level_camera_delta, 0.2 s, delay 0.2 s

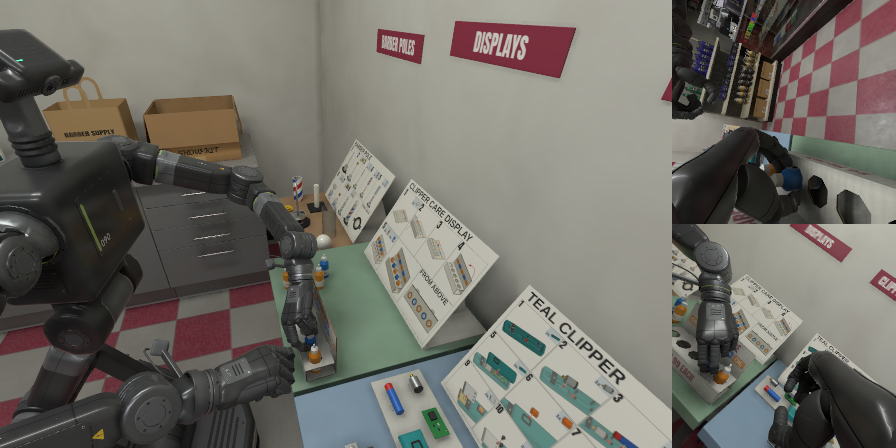R -99 558 362, 39 88 26, 74 -47 48, 9, tips 18 30 107, 18 64 107, 6 44 74, -10 40 66, -21 39 60. L -64 668 545, 42 89 -19, 40 1 92, 32, tips 15 -23 124, 24 -68 125, 6 -71 126, -10 -41 57, -22 -41 52. Base. Camera 729, 0 54 84, 100 0 0

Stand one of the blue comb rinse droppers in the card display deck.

R500500500500500500499t500501500i500500500m500500500r500500500l500500500 L500494500500500500504t500500500i500494501m500499500r500501506l501502507 B500500500
